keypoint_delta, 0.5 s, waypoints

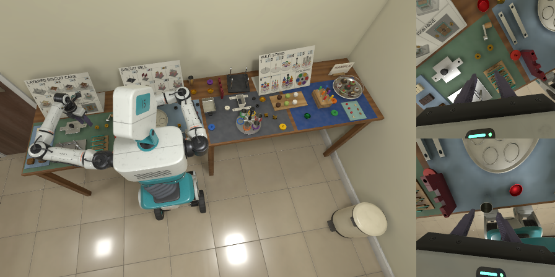R -458 1254 627, -4 96 -27, 99 0 -14, 64. L -811 1213 730, 0 100 0, 96 0 -28, 52. Base. Camera 2175, -1 89 45, 100 2 0

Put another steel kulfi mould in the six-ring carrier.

R501544501 B500500500
